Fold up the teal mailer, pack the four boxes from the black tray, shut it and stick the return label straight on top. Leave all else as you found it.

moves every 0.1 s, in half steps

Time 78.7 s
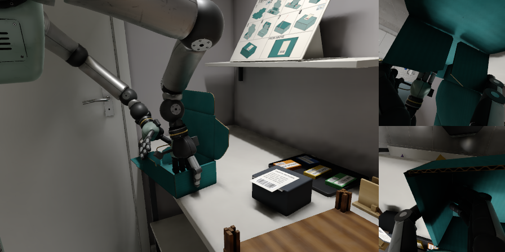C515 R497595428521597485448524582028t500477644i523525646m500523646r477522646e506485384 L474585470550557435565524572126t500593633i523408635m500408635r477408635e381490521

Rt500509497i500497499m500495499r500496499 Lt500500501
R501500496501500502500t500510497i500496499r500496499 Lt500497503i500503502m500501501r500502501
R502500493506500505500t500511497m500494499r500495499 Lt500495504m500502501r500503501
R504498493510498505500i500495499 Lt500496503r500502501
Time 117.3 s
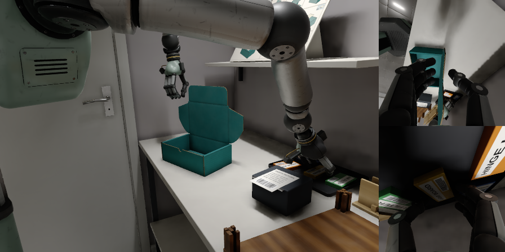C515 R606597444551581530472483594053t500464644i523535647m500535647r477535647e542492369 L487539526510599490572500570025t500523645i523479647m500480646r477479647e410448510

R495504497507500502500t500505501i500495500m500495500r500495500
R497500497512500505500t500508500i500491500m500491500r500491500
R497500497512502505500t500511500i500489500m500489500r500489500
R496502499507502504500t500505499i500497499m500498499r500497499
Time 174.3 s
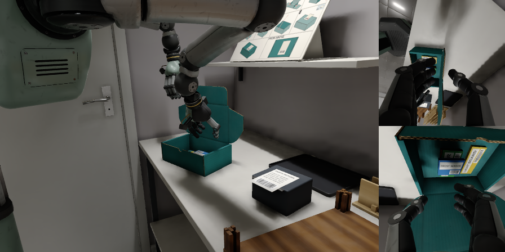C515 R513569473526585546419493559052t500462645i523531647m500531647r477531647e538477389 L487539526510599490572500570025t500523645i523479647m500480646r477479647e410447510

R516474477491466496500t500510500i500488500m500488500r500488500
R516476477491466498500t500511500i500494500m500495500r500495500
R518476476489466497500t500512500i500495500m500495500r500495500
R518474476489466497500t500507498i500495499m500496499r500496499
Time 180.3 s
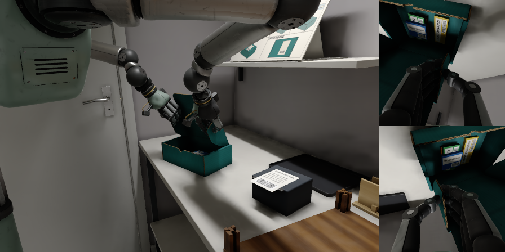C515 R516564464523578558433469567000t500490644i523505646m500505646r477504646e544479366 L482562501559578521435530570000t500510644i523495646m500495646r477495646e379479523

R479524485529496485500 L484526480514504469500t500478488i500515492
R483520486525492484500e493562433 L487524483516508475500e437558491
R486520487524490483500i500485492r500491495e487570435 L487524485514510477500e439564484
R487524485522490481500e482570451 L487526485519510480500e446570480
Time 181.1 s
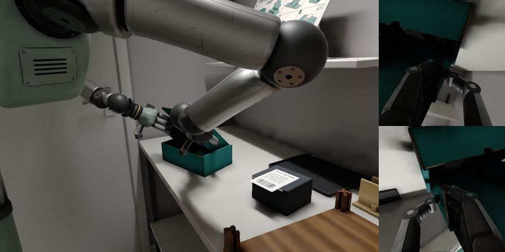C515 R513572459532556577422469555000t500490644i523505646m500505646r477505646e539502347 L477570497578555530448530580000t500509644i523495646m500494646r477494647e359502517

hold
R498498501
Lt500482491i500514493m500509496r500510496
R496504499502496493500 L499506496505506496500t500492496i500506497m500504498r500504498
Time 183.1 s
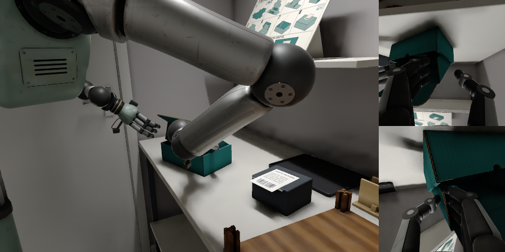C515 R512576457535545582414481547000t500490644i523504646m500505646r477506647e536510349 L458566495575563522477493597051t500535645i523467647m500467647r477467647e343491516

L464476527515522523500
Rt500519490i500484491r500488494 L482458524513522523500
L504440522514522525500e525440520
L519426524516522525500e551432525
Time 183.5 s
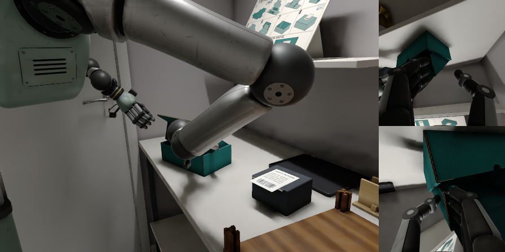C515 R512576457535545582414481547000t500490644i523504646m500505646r477506646e536510349 L456556500566573517497480598051t500535645i523467647m500467647r477467647e340479517

L529420521516522525500
L534426511516522525500
L541436496516522525500
L550450479516520525500
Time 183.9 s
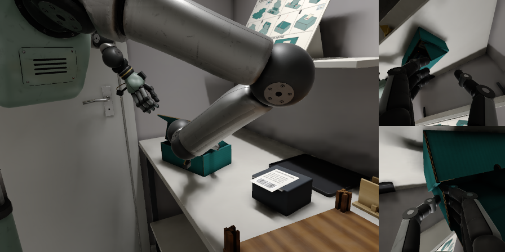C515 R512576457535545582414481547000t500490644i523504646m500505646r477506646e536510349 L463542501556582516518469593051t500535645i523467647m500467647r477467647e355465522

L560462462516522525500
L563468452517522524500e641438492
L561474453517522522500e632444480
L540482467511514516500
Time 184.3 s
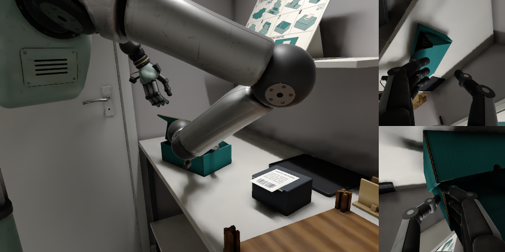C515 R512576457535545582414481547000t500490644i523504646m500505646r477506647e536510349 L476536492544588518539463585051t500535645i523467647m500467647r477467647e384453520

hold
L498498499
hold
L498498499
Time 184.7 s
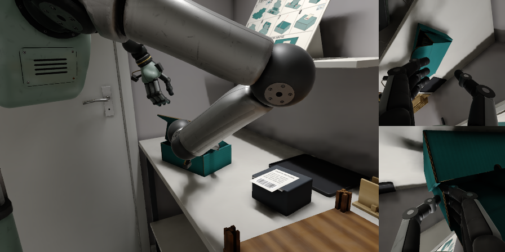C515 R512576457535545582414481547000t500490644i523504646m500505646r477506646e536510349 L476536491543588518539463584051t500535645i523467647m500467647r477467647e389451519

hold
hold
Rt500518491i500483490m500490495 L499498502
hold
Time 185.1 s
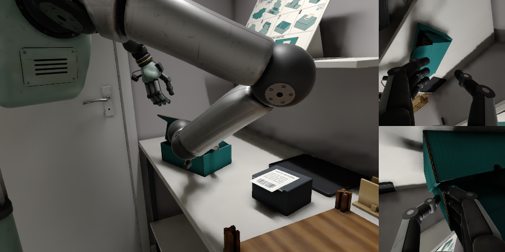C515 R512576457535545582414481547000t500490644i523504646m500505646r477506647e536510349 L476536491543588518539463584051t500535645i523467647m500467647r477467647e388451519

hold
hold
R495498497t500511495i500490494m500494497r500493497 L526496474507510510500
R492494494499498502500t500502499i500498499m500499499r500499499 L556494450512520519500
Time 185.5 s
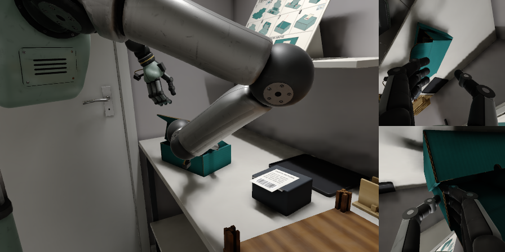C515 R511576457535546582414481547000t500490644i523505646m500506647r477506647e536510349 L480535488540590519546463581051t500535645i523467647m500467647r477467647e393450518

R496494495497498505500t500499500i500501500m500501500r500501500 L578500440515522523500
R501494498497500503500 L585510442515520523500e633480428
R501492498497500503500t500499500m500500499r500500499 L586516444514520521500e626470411
R500490500495500504500t500499500i500500499m500500499r500500499 L577516450513520517500e609480410
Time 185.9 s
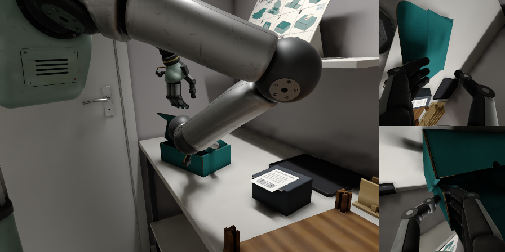C515 R512575457533549581414480547001t500489644i523507646m500508647r477509647e537508348 L499538476528593524564464568051t500535645i523467647m500467647r477467647e421444502

R499490502495500504500t500495500i500503499m500504499r500504499 L545508470509512510500e563494444
R496490499495500506500t500490501i500511500m500511500r500510500 Le520500482
R483478486t500486501i500517500m500515500r500514500
R473468471498498501500t500486501i500516501m500514500r500513500e504484478 L494498502
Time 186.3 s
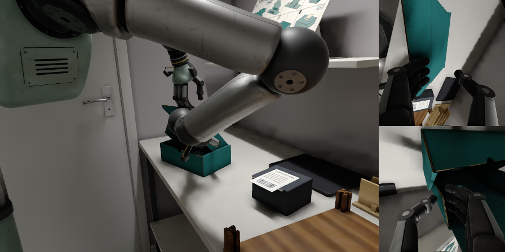C515 R510572455531552579415478547022t500479645i523518646m500518646r477519646e538504346 L502539474526593525567464565051t500535645i523467647m500467647r477467647e429443494

R473470458495486497500t500487500i500513501m500512500r500512500e508464456
R482474453493472498500t500487500i500511500m500511500r500511500e507442431
R500488444498466499500t500487500i500511500m500512500r500511500e500432415
R514504435501464498500t500487500i500512500m500512500r500512500e486442402
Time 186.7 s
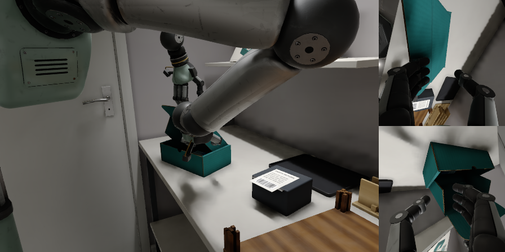C515 R508568446519554582408481533046t500467645i523530646m500530646r477530646e538494332 L503539473526593525567464565051t500535645i523467647m500467647r477467647e429443494

R522512433504464499500t500487500i500512500m500512500r500512500e472456398
R526516438506464498500t500487500i500512500m500512500r500512500
R524518462508464498500t500487500i500512500m500512500r500512500 L496498501
R524518489508464498500t500487500i500512500m500512500r500512500
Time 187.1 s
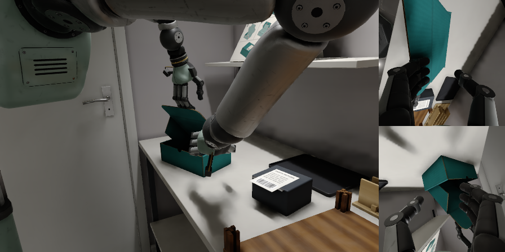C515 R513571433497550587402481507074t500452645i523544646m500544646r477544647e533486315 L502539473526593525567464565051t500535645i523467647m500467647r477467647e429443495

R524516512506464498500t500487500i500512500m500512500r500512500
R523516520506464500500t500487500i500512500m500512500r500512500
R519516524506466500500t500488500i500512500m500512500r500512500
R519516528508466498500t500487500i500512500m500512500r500512500
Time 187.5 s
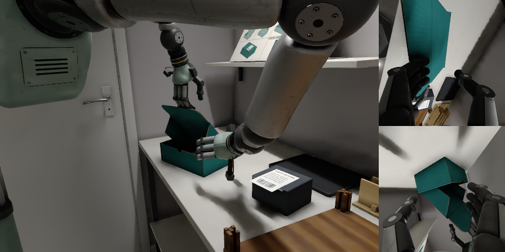C515 R518575438471545585404482476106t500437645i523560647m500561647r477561647e536487321 L503539474526593525567464565051t500535645i523467647m500467647r477467647e429443495

R510510543508466498500t500487500i500510500m500510500r500510500
R501506562508466498500t500489500i500511500m500511500r500507501
R491500582505466496500i500508500m500508500r500507500
R485494590505470496500r500506500
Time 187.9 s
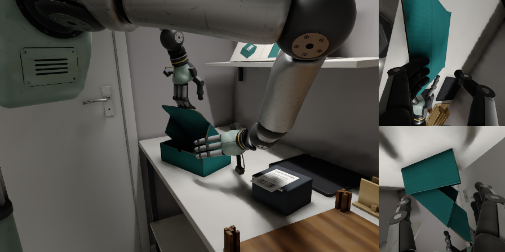C515 R518576452451541577414486452126t500424645i523574647m500574647r477572647e541491338 L503539474526593525567464565051t500535645i523467647m500467647r477467647e429443495

R488494558504482499500e509506568
R495496518t500501500
R498496499
hold
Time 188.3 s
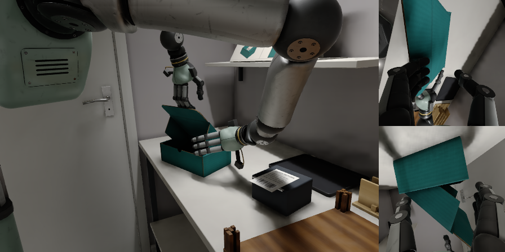C515 R517576457447540575416487447126t500425646i523574647m500574647r477575647e542492346 L503539474526593525567464565051t500535645i523467647m500467647r477467647e429443494

hold
hold
R497500503 L495500504
R497500503 L493500506
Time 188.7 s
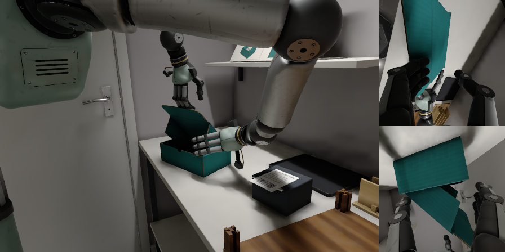C515 R517576457447540575416487447126t500425645i523574647m500574647r477575647e542492347 L502539474526593525567464565051t500535645i523467647m500467647r477467647e429443495

L495500504
R498498501
hold
hold
R490504507
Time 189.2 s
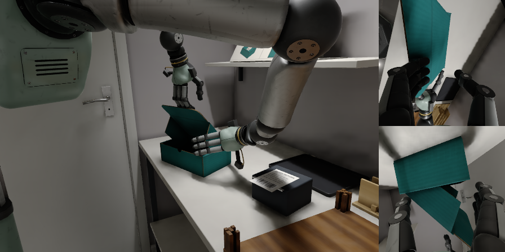C515 R517577458447540575416487448126t500425645i523574647m500574647r477575647e542492347 L502539474526593525567464565051t500535645i523467647m500467647r477467647e428443495

R484510515500502500500
R485514513
R492514507
R496518501
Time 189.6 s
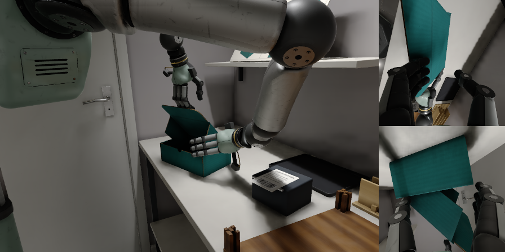C515 R515579460448539576415488448126t500425645i523574647m500574647r477575647e542495349 L502539474526593525567464565051t500535645i523467647m500467647r477467647e428443495

R496524499
Rt500499499
hold
hold
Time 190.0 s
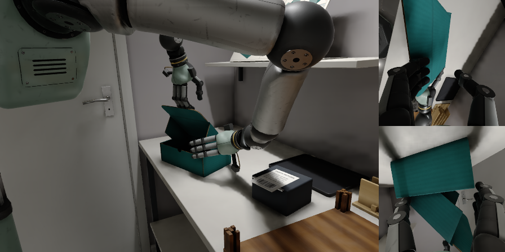C515 R515580460449539577415491448126t500425645i523574647m500574647r477575647e541496349 L502539474526593525567464565051t500535645i523467647m500467647r477467647e429444495

R497518497
Rt500498500
Rm500500499r500511494
Rm500488504r500512494
Rt500498499m500485504r500512493
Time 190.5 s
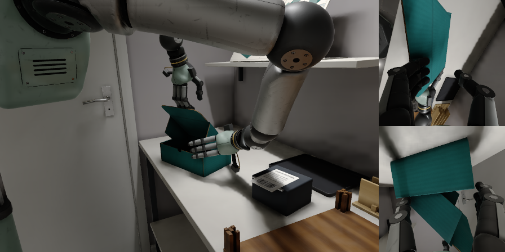C515 R515580460449539577415492448126t500425646i523574647m500572647r477582643e541496349 L502539474526593525567464565051t500535645i523467647m500467647r477467647e428444495

Rm500485504r500508495
Rm500485503 Lr500499500
Rm500485502
Rm500485502
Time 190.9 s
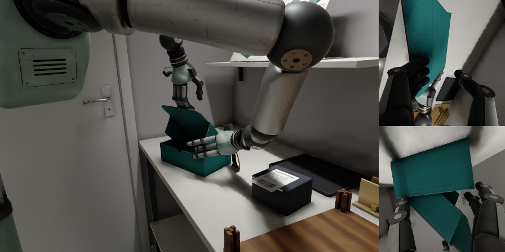C515 R515580460449539577415492448110t500425645i523574647m500553652r477589639e541496349 L502539474526593525567464565051t500535645i523467647m500467647r477467647e428444495

Rm500485501
Rm500485500
Rm500487499
Rm500490499
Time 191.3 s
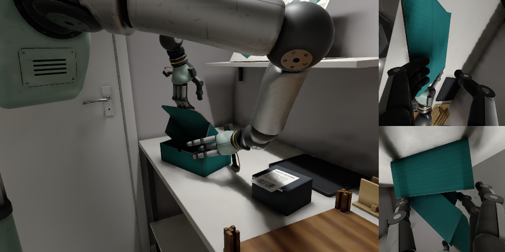C515 R515580460449539577415492448095t500425645i523574647m500537653r477589639e541496349 L502539474526593525567464565051t500535645i523467647m500467647r477467647e428444495

Rm500492498
Rm500493498
Rm500494498
Rm500495498
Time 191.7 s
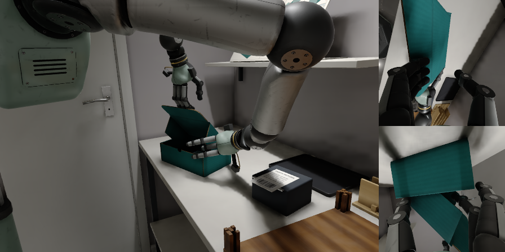C515 R515580460449539577415492448083t500425645i523574647m500526650r477589639e541496349 L502539474526593525567464565051t500535645i523467647m500467647r477467647e428444495

Rm500495498
Rm500495498
Rm500496498
hold
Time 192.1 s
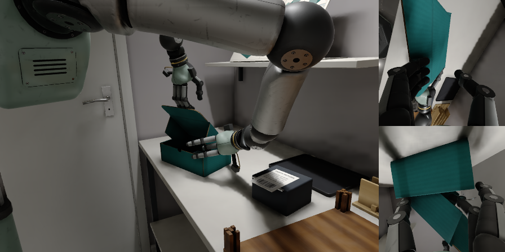C515 R515580460449539577415492448077t500425645i523574647m500520647r477589639e541496349 L502539474526593525567464565051t500535645i523467647m500467647r477467647e428444495

hold
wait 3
L486510487
L472522475501500498500
L471528473507500494500
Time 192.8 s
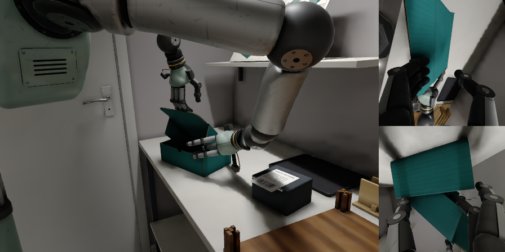C515 R515580460449539577415492448077t500425645i523574647m500520647r477589639e541496349 L499541471527593526566463565051t500535645i523467647m500467647r477467647e429444495

L475530480512500490500
Rm500499499 L480534483514500485500
Rm500498499 L484536488514500485500
Rm500497498 L490526493510502491500
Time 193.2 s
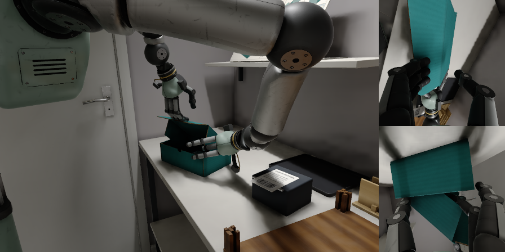C515 R515580460449539577415493448078t500425645i523574647m500520647r477589639e541496350 L495548468535587534562451561049t500535645i523468646m500468646r477469646e432447493

Rm500496498 Lm500498500r500497501
Li500498500r500496501
Li500497500m500497500
L498506501502500499500m500496501r500495501
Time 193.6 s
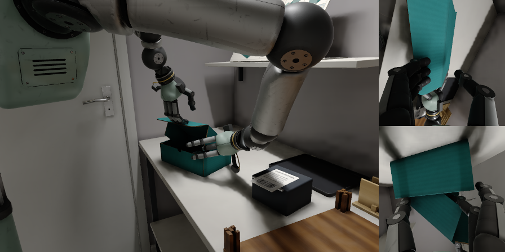C515 R515580460450539577415493448077t500424645i523574647m500519645r477589639e541496349 L495549467537586535562449560049t500535645i523469646m500469646r477469646e433448492

L496522499510500491500e522500475
L495538497516500485500r500494501e537512462
L501540502516500485500i500497501m500496501e537524464
L504538507513500486500r500494501
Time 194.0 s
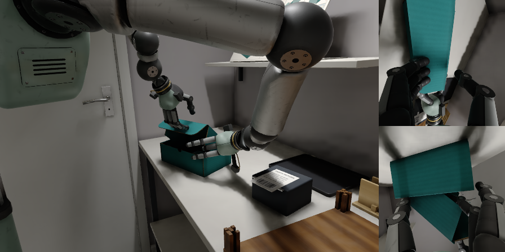C515 R515580460449539577415493448077t500424645i523574647m500519645r477589639e541496350 L495554467544579543557439555050t500535645i523467646m500468646r477469646e439450486

L510534514508500491500
L514530519502500499500
L517526522492500509500i500501500
Rm500502502 L520522525482498518500
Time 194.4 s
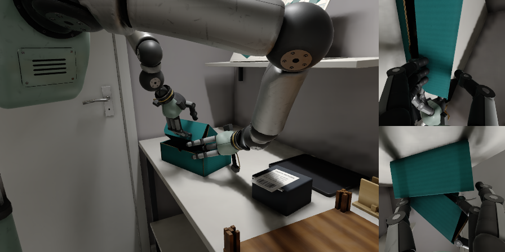C515 R515580461449539577415493448076t500424645i523574647m500518645r477589639e541496350 L497560469545578544555437554051t500535645i523465647m500466647r477464647e440454487

L521518527478498523500r500501499
Rm500502502 L519516524478500523500i500502499r500503499
Rm500501502 L512508513486502515500r500504500
Rm500500501 Lm500501500
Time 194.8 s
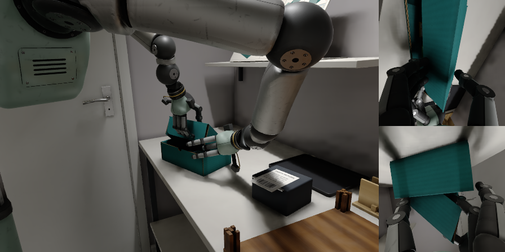C515 R515580461449539577415492448079t500424645i523574647m500521648r477589639e541496350 L501564473531590531564456563053t500535645i523467646m500464647r477465646e436456492

Rm500499500 L503500503498500501500i500501500r500503500
Rm500498499 Lm500502500r500503500
hold
Rm500507499 L501500504m500502499r500504499
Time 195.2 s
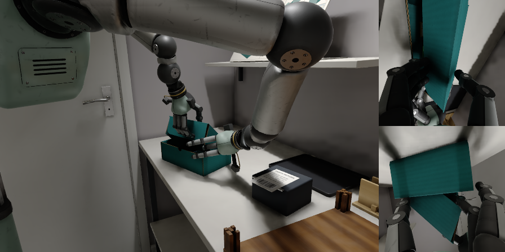C515 R515580461449539577415492448078t500424645i523574647m500520647r477589639e541496350 L501564473530590530565457563053t500535645i523467646m500465647r477466647e435456493

Rm500513502 Lm500502499
Rm500514502 Li500500501m500502499
Rm500514502 Li500500501r500503500
Rm500515501
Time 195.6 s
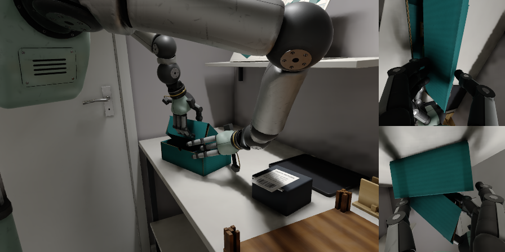C515 R515580461449539577415492448094t500424645i523574647m500536650r477589639e541496350 L501564473530590530565457563051t500535645i523467647m500467646r477467646e435456493

Rm500515500 Lm500501500
Rm500515499
Rm500515499
Rm500514498
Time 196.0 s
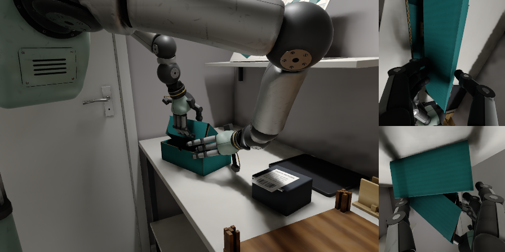C515 R515580461449539577415492448113t500424645i523574647m500554649r477589639e541496350 L501564473530590530565457563051t500535645i523467647m500467646r477467646e435456493

Rm500511499 Lr500502501
Rm500509499
Rm500507499
Rm500506499
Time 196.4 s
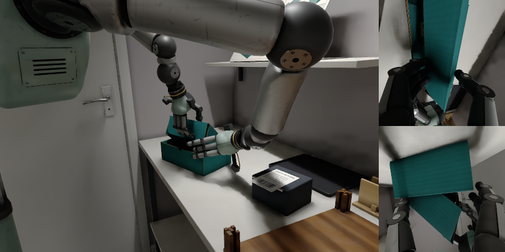C515 R515580461449539577415492448124t500423645i523574647m500565648r477589639e541496350 L501564473531590530565457563051t500535645i523467647m500467646r477467647e435456493

Rm500506499 L502502506500500500500m500500501
L505508509490500509500
Rm500505499 L506516513484500517500
Rm500505499 L502520508492502509500i500500499r500501499
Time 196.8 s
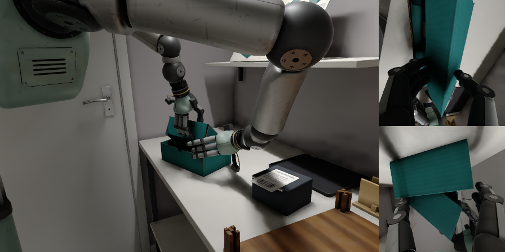C515 R515580460449539577415492448126t500424645i523574647m500571647r477589639e541496350 L501566474524594523568467565051t500535645i523467647m500467647r477468647e435457494

L496522501503502495500m500500499
Rm500504499 L493522496509500489500t500499500
Rm500503499 L490522495513500486500e513510488
L490524495511500488500
